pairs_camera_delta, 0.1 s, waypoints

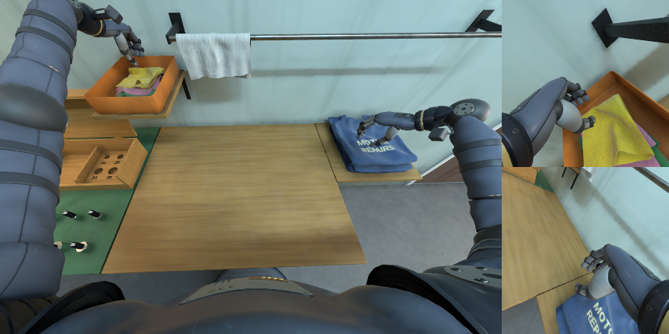R 419 -101 603, -18 48 86, -69 -68 24, 36, tips 15 21 125, 21 72 126, 4 72 125, -12 73 122, -28 75 110. L -407 -393 600, 2 38 92, -9 92 -38, 34, tips 15 -22 124, 21 -71 125, 4 -72 125, -13 -72 121, -28 -74 110. Base. Head -3 54. Camera 1454, 0 -58 -81

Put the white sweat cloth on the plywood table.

R: position x=+0 y=+0 z=+0 grip=-1 thumb thumb_x=+0 thumb_y=+0 thumb_z=+0 little little_x=+0 little_y=+0 little_z=+0 | L: position x=+0 y=+8 z=-34 rotation rx=-0.9 ry=+0.1 rz=+0.0 grip=+2 thumb thumb_x=+0 thumb_y=+0 thumb_z=+0 index index_x=+0 index_y=+0 index_z=+0 middle middle_x=+0 middle_y=+0 middle_z=+0 ring ring_x=+0 ring_y=+0 ring_z=+0 little little_x=+0 little_y=+0 little_z=+0 | base forward=+0 left=+0 turn_left=+0.0 | head pan=+0.1 tilt=+0.0
